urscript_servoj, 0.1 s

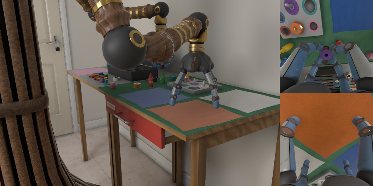R joints -93 -29 76 112 29 -103 -64, 512 -286 858, 0 0 -100, 0 100 0, 195, tips 0 -110 179, 109 0 179, 0 109 179, -109 0 179. L joints 40 57 -96 102 57 -92 104, 607 98 934, -1 0 -100, -76 -65 1, 33, tips 0 26 178, 27 0 178, 0 -27 178, -26 0 179. Torso joints 503. Base. Camera -126 -1003 1134, 46 85 -26, 87 -49 -3
servoj([-1.6263, -0.5134, 1.3272, 1.9626, 0.5099, -1.7946, -1.1132]) # right
rq_move(0) # right
set_thumb([0.000, -0.110, 0.179]) # right
set_index([0.109, 0.000, 0.179]) # right
set_middle([0.000, 0.109, 0.179]) # right
set_ring([-0.109, 0.000, 0.179]) # right
servoj([0.7053, 0.9876, -1.6789, 1.7818, 0.9870, -1.6050, 1.8094]) # left
rq_move(211) # left
set_thumb([0.000, 0.026, 0.178]) # left
set_index([0.027, 0.000, 0.178]) # left
set_middle([0.000, -0.027, 0.178]) # left
set_ring([-0.026, 0.000, 0.179]) # left
set_torso([0.503])
set_base([0.000, 0.000, 0.0000])

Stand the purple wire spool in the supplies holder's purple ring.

servoj([-1.6251, -0.5133, 1.3266, 1.9629, 0.5105, -1.7940, -1.1136]) # right
servoj([0.6032, 0.9894, -1.6263, 1.6937, 0.9837, -1.5870, 1.8353]) # left
rq_move(230) # left
set_thumb([0.000, 0.017, 0.173]) # left
set_index([0.013, 0.001, 0.171]) # left
set_middle([0.000, -0.013, 0.172]) # left
set_ring([-0.011, 0.001, 0.172]) # left
set_base([0.000, 0.000, -0.0001])
